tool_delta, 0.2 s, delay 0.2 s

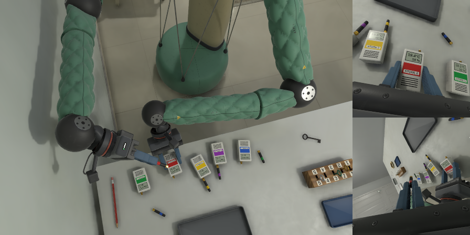R -65 661 101, 79 57 -22, -56 82 12, 6. L -13 882 127, 25 72 -64, -93 -1 -37, 44. Camera 923, 0 95 32, 100 0 0

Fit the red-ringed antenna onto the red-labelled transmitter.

R500500500500500500494 L546511493469510511490
